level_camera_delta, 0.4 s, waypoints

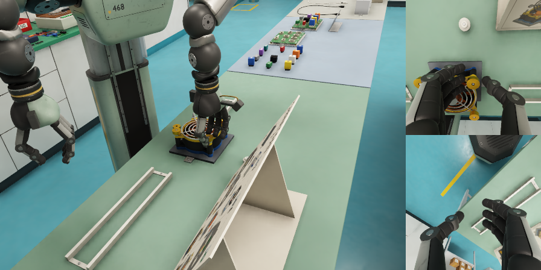R -369 411 592, 0 100 1, 93 0 37, 35, tips 0 -27 145, 23 25 147, 0 25 147, -23 24 147. L -15 495 755, 0 100 3, -54 3 -84, 31, tips 0 26 145, 23 -24 147, 0 -23 147, -23 -23 147. Base. Camera 573, -4 54 84, 100 8 0

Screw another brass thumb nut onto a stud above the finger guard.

R500500500500500500499t500500500i500500500m500500499r500500500 L500500500500500500480t500490500i500508500m500508500r500508500 B500500500
